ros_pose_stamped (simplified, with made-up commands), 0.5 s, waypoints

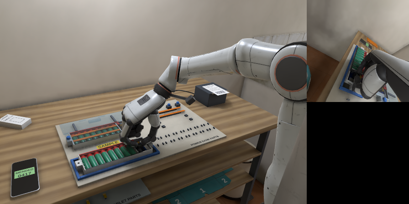R 452 248 851, 0 3 -100, -16 99 3, 1, tips 25 50 155, 26 83 157, 9 62 104, -14 57 93, -31 56 84. Base. Camera -213 385 1360, 86 -23 -45, -24 -97 4
pose: {position: {x: 0.4517, y: 0.2483, z: 0.8511}, orientation: {x: -0.080, y: 0.997, z: 0.015, w: 0.000}}
gripper: {position: 0.0015}
thumb: {thumb_x: 0.0245, thumb_y: 0.0497, thumb_z: 0.1545}
index: {index_x: 0.0256, index_y: 0.0832, index_z: 0.1567}
middle: {middle_x: 0.0091, middle_y: 0.0618, middle_z: 0.1038}
ring: {ring_x: -0.0139, ring_y: 0.0570, ring_z: 0.0925}
little: {little_x: -0.0305, little_y: 0.0556, little_z: 0.0836}
base: {forward: 0.0000, left: 0.0000, turn_left: 0.000}

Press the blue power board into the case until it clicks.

pose: {position: {x: 0.4514, y: 0.2485, z: 0.8528}, orientation: {x: -0.080, y: 0.996, z: 0.022, w: 0.026}}
gripper: {position: 0.0000}
thumb: {thumb_x: 0.0256, thumb_y: 0.0577, thumb_z: 0.1516}
index: {index_x: 0.0267, index_y: 0.0762, index_z: 0.1538}
middle: {middle_x: 0.0092, middle_y: 0.0613, middle_z: 0.0947}
ring: {ring_x: -0.0138, ring_y: 0.0579, ring_z: 0.0843}
little: {little_x: -0.0293, little_y: 0.0574, little_z: 0.0764}
base: {forward: -0.0001, left: -0.0001, turn_left: 0.000}
